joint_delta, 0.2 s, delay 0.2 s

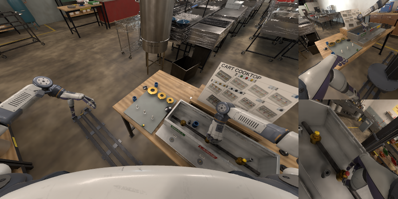R joints 26 65 -53 93 90 -96 -140, 323 -400 864, 0 1 -100, -94 33 0, 15, tips 15 26 124, 16 68 126, 7 44 73, -10 40 66, -22 39 60. L joints 38 67 -43 77 119 -87 -52, 442 391 1012, -44 -23 -87, -47 88 0, 96, tips 15 12 123, 21 -106 124, 4 -106 125, -13 -107 122, -28 -104 102. Torso joints 819. Base. Head 0 52. Camera 125 0 1523, 62 0 -79, 0 -100 0

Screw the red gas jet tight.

R565474397574324416282493t500504501i500495500m499500501r500500500l501499499 L500500500500500501500500 B500500500
